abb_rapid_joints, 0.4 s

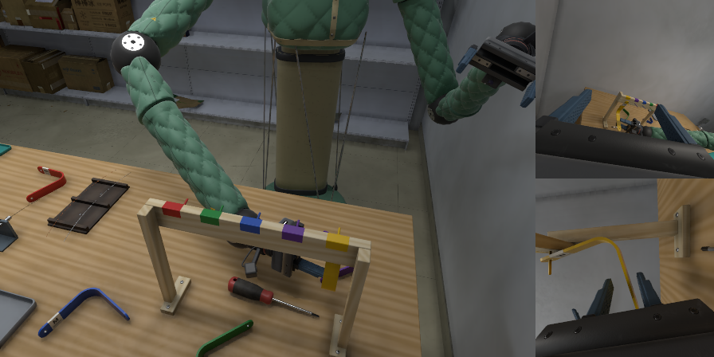R joints 67 29 -105 70 53 36 -78, 938 2 115, 47 88 4, 15 -3 -99, 41. L joints 13 24 4 125 -123 52 0, 764 273 423, 83 -56 -7, -52 -81 29, 110. Torso joints 813. Camera 1383 -96 673, -79 -4 -61, -5 100 0
T_ROB_R: MoveAbsJ [66.8,28.5,-105.3,69.8,53.5,36.4,-78.2], vmax, fine, tool0;
T_ROB_R: g_MoveTo 41.4;
T_ROB_L: MoveAbsJ [12.8,24.2,3.8,124.7,-122.8,51.8,-0.4], vmax, fine, tool0;
T_ROB_L: g_MoveTo 110.0;
Set_torso [812.8];

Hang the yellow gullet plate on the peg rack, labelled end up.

T_ROB_R: MoveAbsJ [66.6,29.5,-105.2,70.7,53.1,36.6,-78.3], vmax, fine, tool0;
